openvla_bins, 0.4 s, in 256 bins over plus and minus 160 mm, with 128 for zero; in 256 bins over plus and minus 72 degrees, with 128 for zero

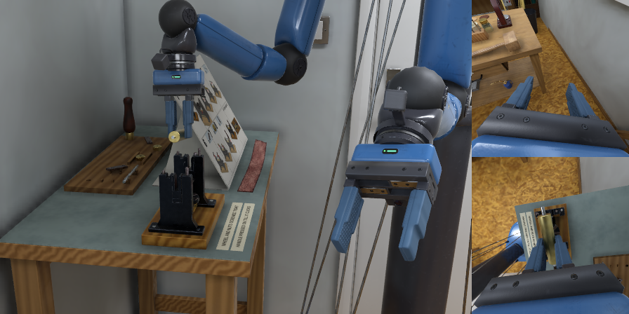R -111 -49 1106, 1 100 7, -99 1 11, 22. L 151 93 610, -37 77 -51, -82 -1 58, 66. Base. Camera 514, 1 -95 -32

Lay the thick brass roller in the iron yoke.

134 159 139 143 133 115 1 128 128 128 128 128 128 179 128 128 128
